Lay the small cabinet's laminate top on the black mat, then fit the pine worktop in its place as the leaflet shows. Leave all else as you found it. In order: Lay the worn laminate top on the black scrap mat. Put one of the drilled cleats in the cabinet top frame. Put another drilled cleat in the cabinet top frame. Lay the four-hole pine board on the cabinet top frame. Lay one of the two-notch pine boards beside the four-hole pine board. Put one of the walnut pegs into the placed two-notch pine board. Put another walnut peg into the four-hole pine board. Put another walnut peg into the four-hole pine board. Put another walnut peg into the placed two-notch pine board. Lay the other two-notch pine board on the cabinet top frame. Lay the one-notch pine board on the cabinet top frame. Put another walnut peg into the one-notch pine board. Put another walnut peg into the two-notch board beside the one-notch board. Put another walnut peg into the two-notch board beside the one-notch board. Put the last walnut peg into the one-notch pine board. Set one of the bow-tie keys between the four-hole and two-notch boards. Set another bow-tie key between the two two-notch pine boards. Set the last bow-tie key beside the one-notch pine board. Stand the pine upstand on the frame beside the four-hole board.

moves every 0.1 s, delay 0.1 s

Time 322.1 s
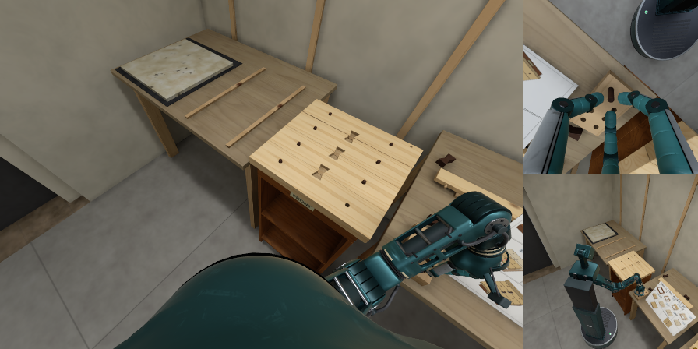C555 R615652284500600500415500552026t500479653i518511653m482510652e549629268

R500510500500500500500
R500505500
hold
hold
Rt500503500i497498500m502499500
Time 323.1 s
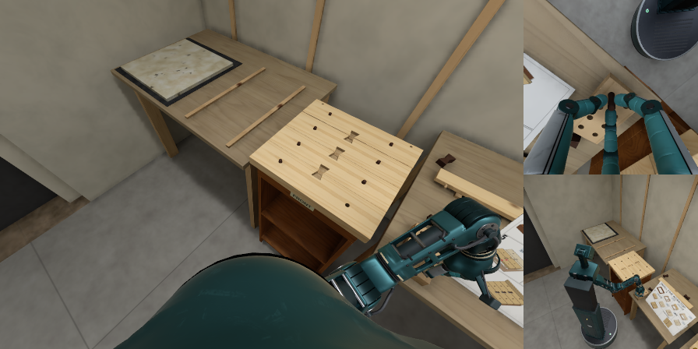C555 R615656284500600500415500552013t500486653i513507653m487508653e547630267

Rt500506500i494497500m505497500
Rt500506497i492495495m507496496
Rt500515491i480489486m519489487
Rt500523484i471483475m529483476
Rt500524483i469482474m530483475
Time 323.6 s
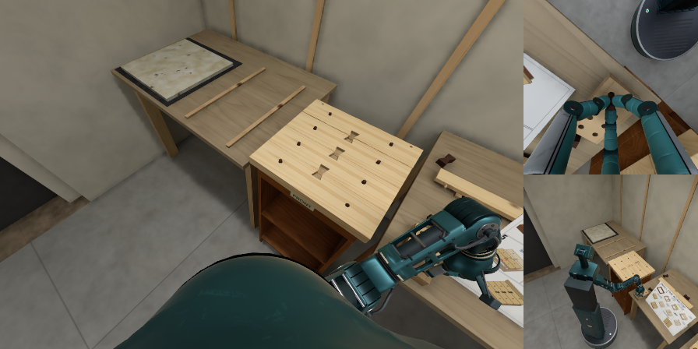C555 R615656284500600500415500552006t500490653i510506653m489506653e547630267

Rt500523484i470483475
hold
hold
R500490500t500523485
R500479500
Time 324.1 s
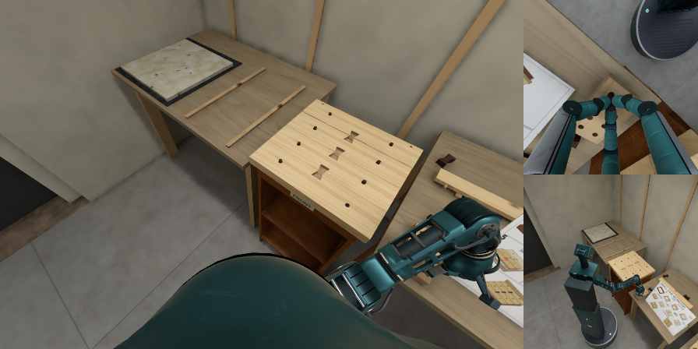C555 R615656284500600500415500552005t500490652i509505652m490506652e547630267

R500473500
R500472500
R500475500
R500482500
R500489500
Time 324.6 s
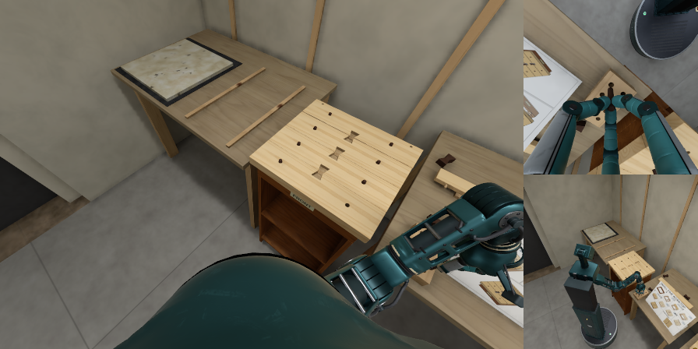C555 R615643284500600500415500552005t500490652i509505652m490506652e552626270

R500494500
hold
R500499500
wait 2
R500498500
R500492500e500492500
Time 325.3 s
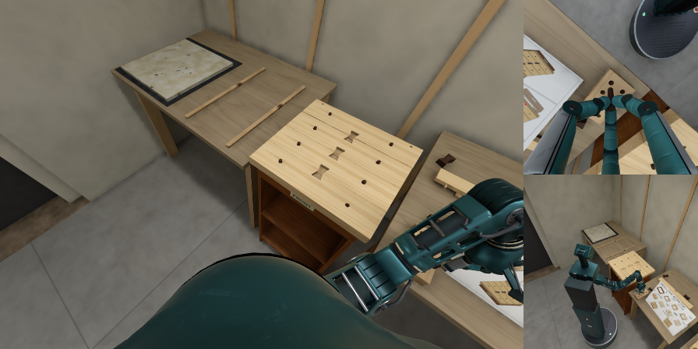C555 R615640284500600500415500552005t500490652i509505652m490506652e554624270

R500485500e499484500
R500478500e500479500
R499474500e502477501
R499474500e502477501
R500479500e500479500
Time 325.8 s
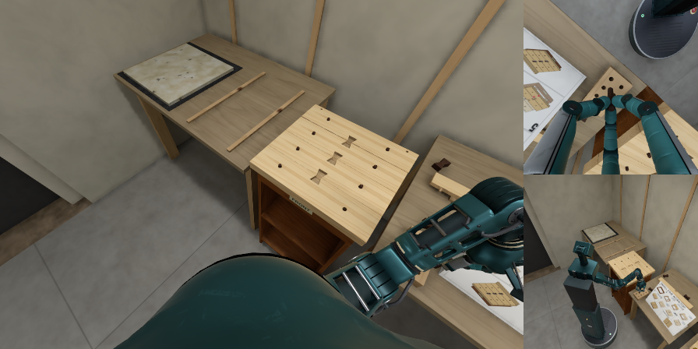C555 R615639284500600500415500552005t500490652i509505652m490506652e554623271

R500481500e500480500
R500481500e500480500
R500480500e500480500
R500480500e500480500
R500485500e498482499
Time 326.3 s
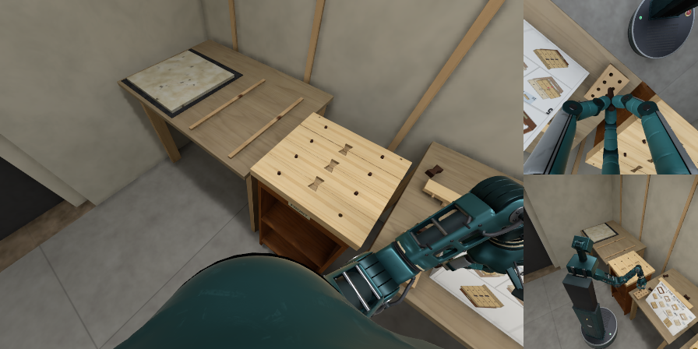C555 R615638284500600500415500552005t500490652i509505652m490506652e554623271

R500493500e497489499
hold
hold
hold
hold
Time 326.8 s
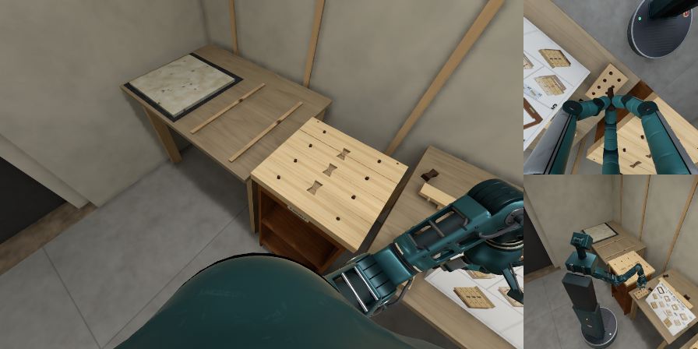C555 R615641284500600500415500552005t500490652i509505652m490506652e553624270

R490501509500497500500
R480503519500493499500
R470506528500490499500
R464507535500487499500
R461508537500486499500
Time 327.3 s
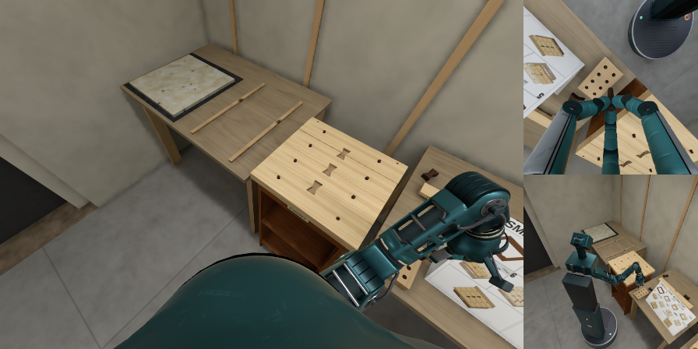C555 R607642291501600500410501544005t500490652i509505652m490506652e548627273

R460508537500486500500
R460507536500486500500
R461507536500486500500
R460508536500487501500
R460509535500487501500
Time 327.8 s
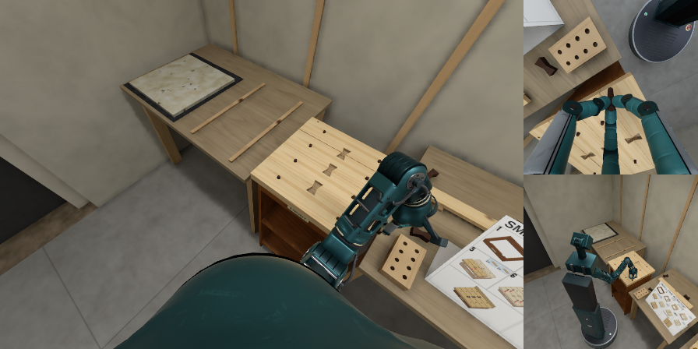C555 R585646311503600500402503519005t500490652i509505652m490506652e533633279

R463511532500487501500t500522486i470483474
R468514527501487502500
R478515518500490502500
R488513509500494501500
R495509504501496501500
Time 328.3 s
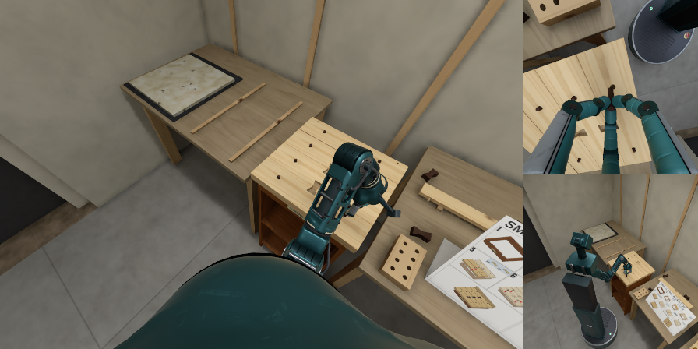C555 R567653327501600500400501496005t500490652i509505652m490506652e523636282

R498506501
hold
R500500500500500500500
hold
hold
R501508499499500500500
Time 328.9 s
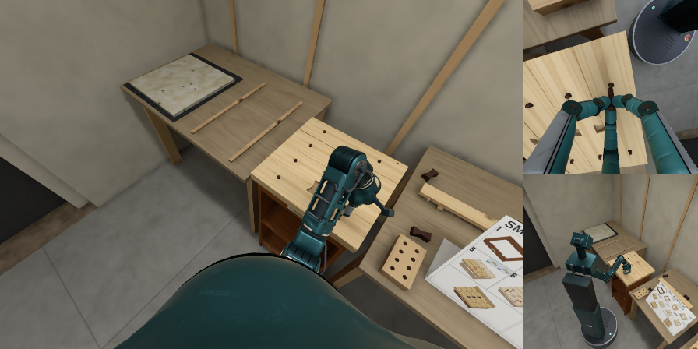C555 R566656328500600500400500492005t500490652i509505652m490506652e521637281

R501516498499500501500
R501516499
R500513500
R500509500
R500505500
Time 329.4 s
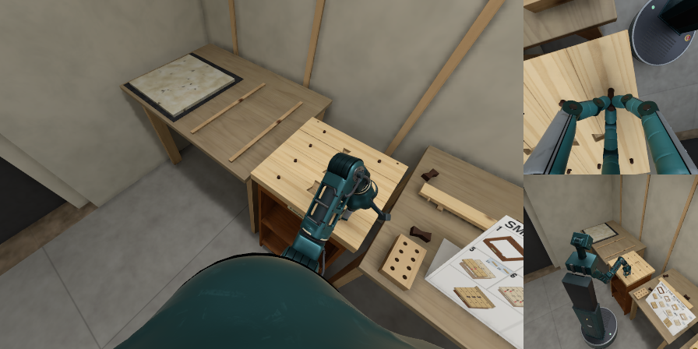C555 R566662327499600499400499492005t500490652i509505652m490506652e520639278

R500502500
hold
hold
R500509500
R500518500
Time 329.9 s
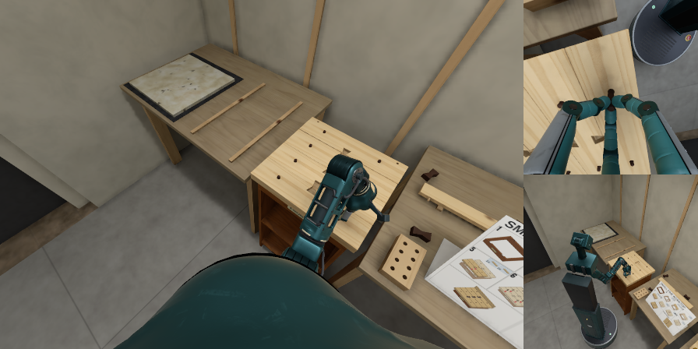C555 R566664328499600499400499492005t500490652i509505652m490506652e520639278

R499519499
R500514499
R500509500
R500505500
R500502500
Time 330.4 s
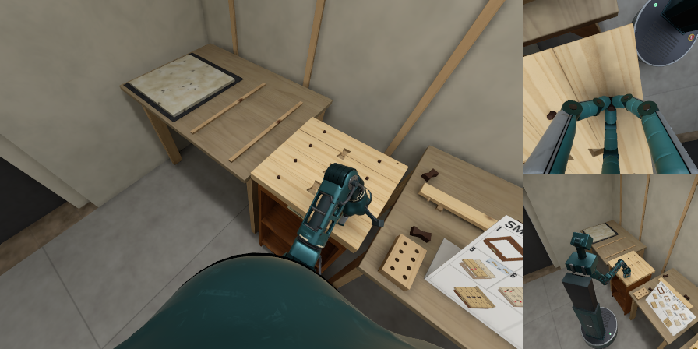C555 R566672327499600499400499492005t500490652i509505652m490506652e518641275

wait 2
Rt500511494i483491489m517491489
Rt500501500i499500500m501500500
Rt500499500i501500500m499500500
Rt500499500i501500500m499501500
Rt500498499i501501499m499501499
Rt500498499i501501499m498501499
Rt500493499i507504499m494503499
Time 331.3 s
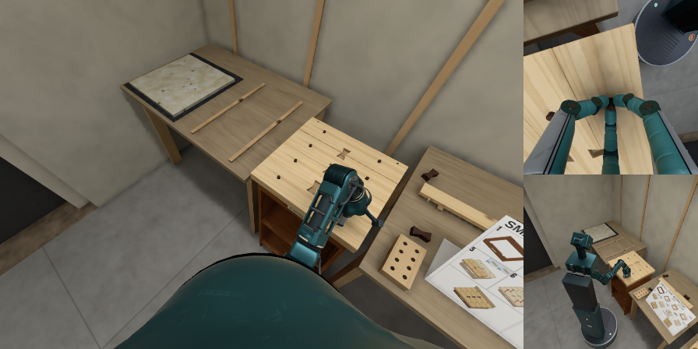C555 R566672327499600499400499492010t500487652i512507653m487507653e518641275

Rt500493500i506503500m495503500
Rt500495501m497502501
hold
hold
hold
R500494500
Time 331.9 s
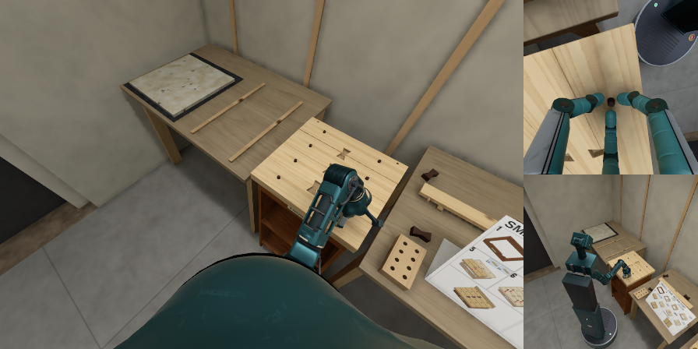C555 R566672327499600499400499492024t500480652i517510652m482510653e518641275

R500488500
R500487500
R500489500499500500500
R500493500
hold
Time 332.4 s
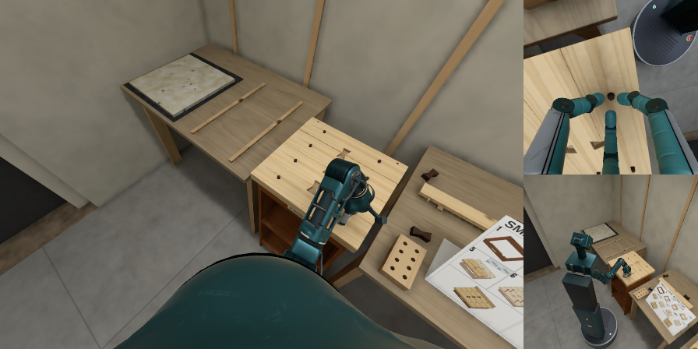C555 R566666327499600499400499492024t500480652i517510652m482510653e519640276

hold
Rt500503500i498499500m503498500
Rt500505500i496498500m505497500
Rt500505500
Rt500505500i496498500m505497500
Rt500505500i496498500m505497500
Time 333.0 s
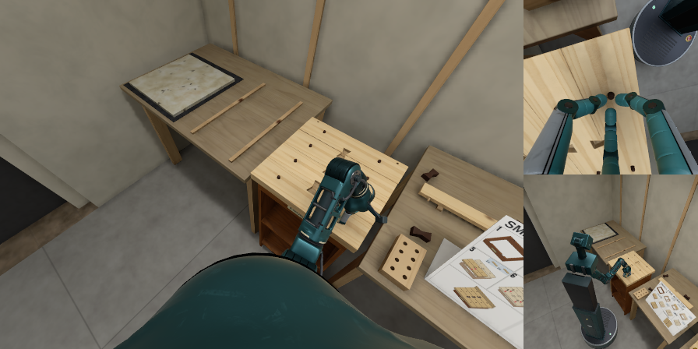C555 R566666327499600499400499492015t500485653i514508652m487508653e519640277

Rt500505500i496498500m505497500
Rt500505500i496497500m505497500
Rt500505500i496497500m505497500
Rt500505500i495497500m505497500
R499504501i495497500m504498499
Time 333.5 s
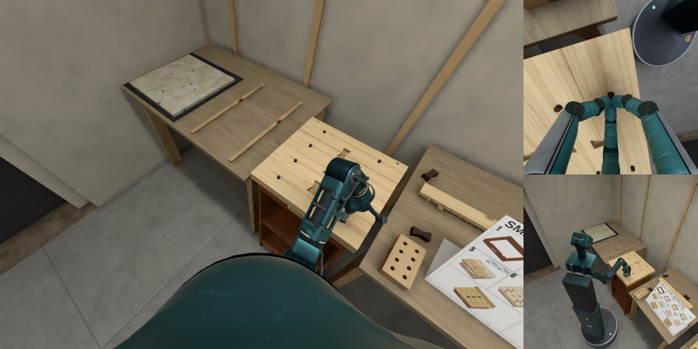C555 R566666327499600499400499492001t500492653i509505653m493504654e519640277

R499508502t500504498i497498498m505497497
R499509501t500506497i494497497m507496496
R500508500
R500508500t500506497i494497497m507496496
R500508500
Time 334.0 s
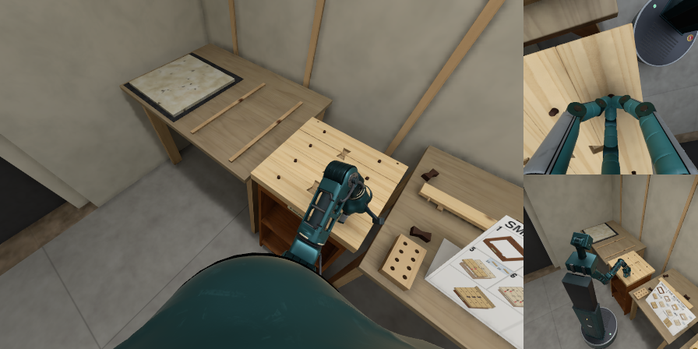C555 R566670328499600499400499492000t500493653i507504653m493504654e519640276

R500506500m508495496
R500507500t500509495i490494494m512493493
R500507500t500508496i492495495m511494494
hold
hold
R500497500t500506497i493496497m509495495
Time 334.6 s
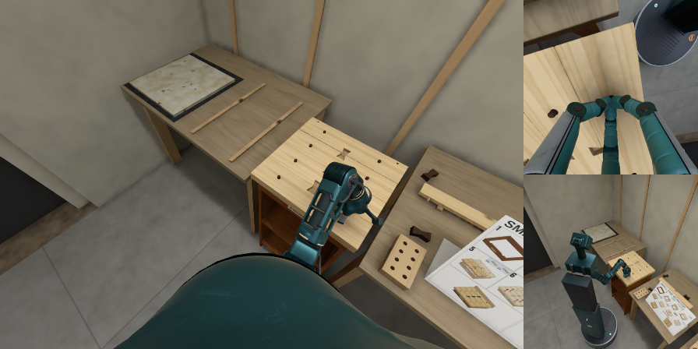C555 R566671328500600499400500492000t500493653i507504652m494504654e519640276

R500488500t500497499i501501499m500500498
R500482500t500487500i510506500m490506499
R500482500t500487499i513507500m486508499
R500489500t500488500m488507500
hold
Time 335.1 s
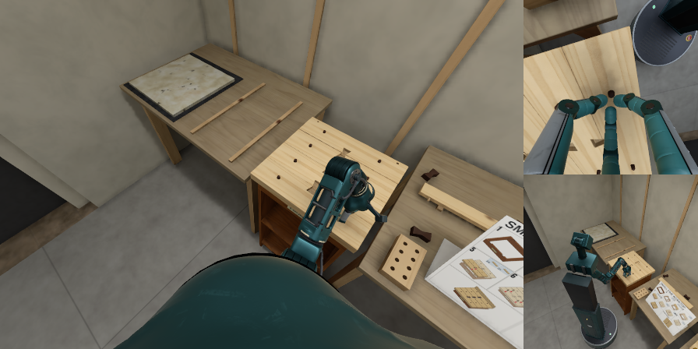C555 R566665328499600499400499492016t500483653i514508652m487508652e519639277

R500500500
hold
hold
hold
hold
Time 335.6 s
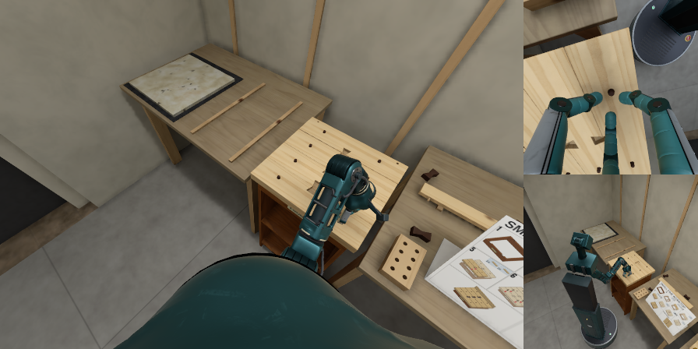C555 R566664328499600499400499492030t500477653i520512653m480512652e520639278

B501500495
B504500486
B507500474
B510500462
R501500500 B513499452
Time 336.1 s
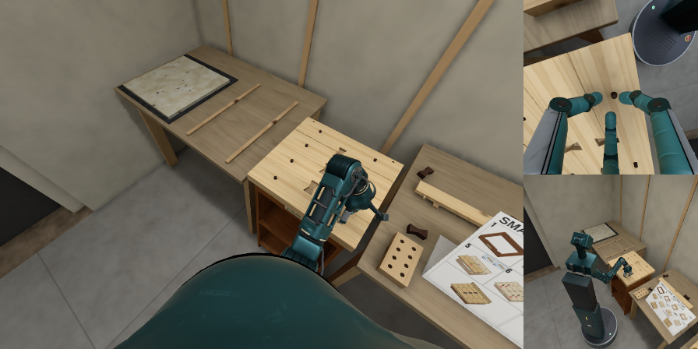C555 R566664328499600499400499492030t500477652i520512653m480512653e520639278

B515499444
B517499437
B519499430
B521498423
R501501500 B522498418
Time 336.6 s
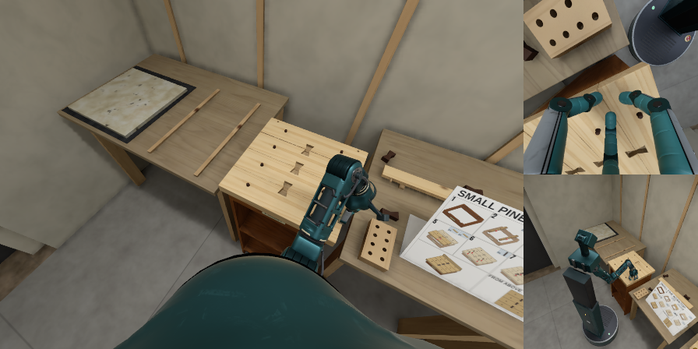C555 R566664328499600499400499492030t500477652i520512653m480512653e520639278

B522498416
B523498415
B523498415
B523498416
B522498420
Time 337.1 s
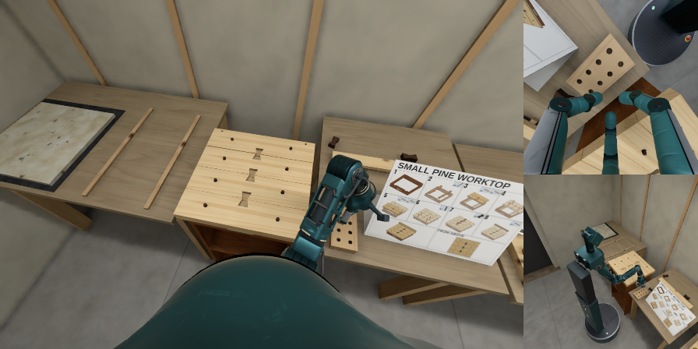C555 R566664328499600499400499492030t500477652i520512653m480512653e520639278

B521498425
B519498431
R500499500 B517498439
B514498448
B512498457
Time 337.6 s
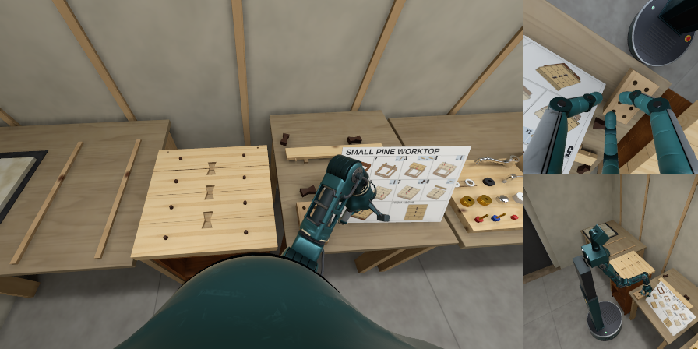C555 R566664327499600499400499492030t500477653i520512653m480512652e520639278

R499500500 B510499467
B507499478
R499500500 B504499488
hold
R499499499
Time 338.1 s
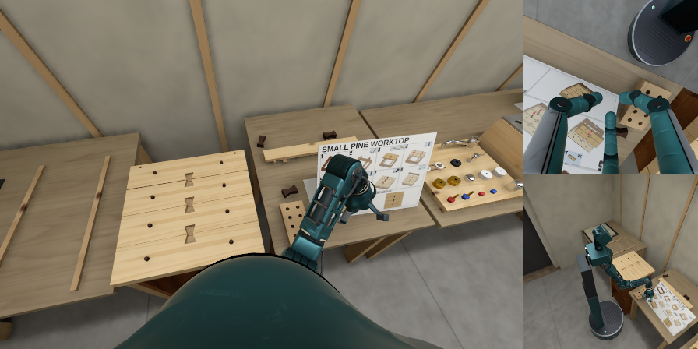C555 R566664328499600499400499492030t500477653i520512653m480512652e520639278

hold
hold
hold
R489502505500501499500t500498500i502501500m498501500 B500500500
R477504511500502497500t500492500i507504500m493504500
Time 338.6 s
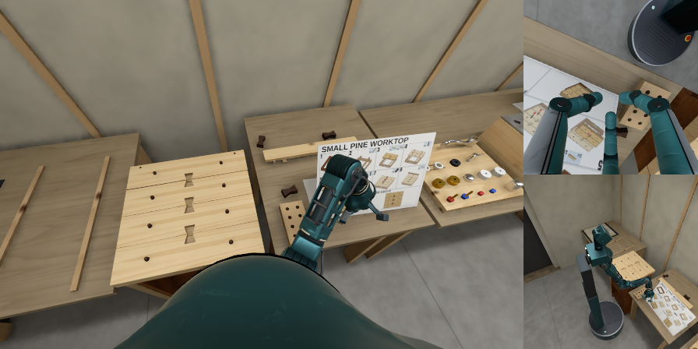C555 R566664328499600499400499492030t500477653i520512653m480512652e520639278

R465505516499503495500t500491500i508505500m492505500
R456507519499504494500
R453509523499504494500
R455509525499504494500
R458510527500505494500
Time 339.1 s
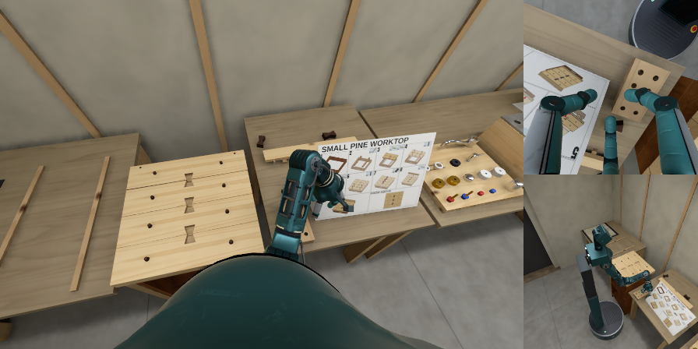C555 R547667337508600497400508498048t500467653i528516653m472516653e509640281

R460512530500505494500
R465515534499504494500
R472517538500504496500
R488518537500504499500
R502519532500504503500
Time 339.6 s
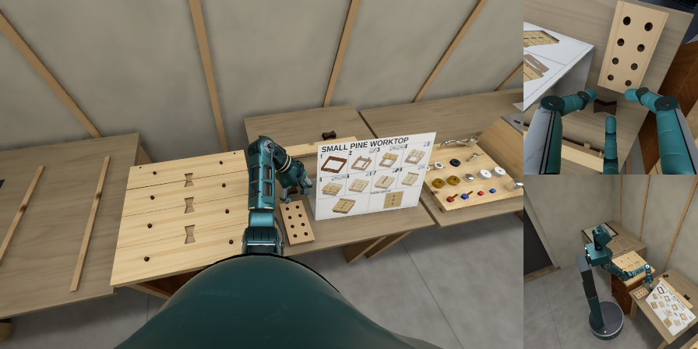C555 R527674354519598495402520507049t500467653i529517653m471516653e499633293

R509516520501504504500
R509512509501503504500
R506508503
R503504501501501501500
R501502500
